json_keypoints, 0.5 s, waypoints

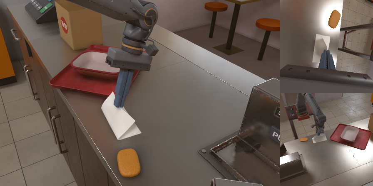R 588 89 79, -33 -11 -94, -94 4 33, 2. Camera 332 -501 550, 40 72 -56, 88 -48 1
{"arm": {"points": [627.9, 101.8, 191.4, 598.2, 88.7, 75.4, 577.8, 89.5, 82.5]}}

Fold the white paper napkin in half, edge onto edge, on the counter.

{"arm": {"points": [661.8, 100.0, 169.2, 615.8, 88.2, 58.5, 597.7, 89.2, 67.8]}}
